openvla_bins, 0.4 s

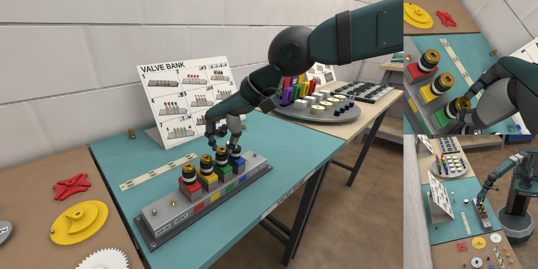R 46 30 444, 2 88 48, -87 -22 45, 10, tips 13 29 125, 16 62 126, 6 45 69. Base. Camera 360, -2 -88 -47

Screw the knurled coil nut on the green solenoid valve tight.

128 128 128 128 128 128 44 124 117 130 129 139 130 128 128 128 128 128 128
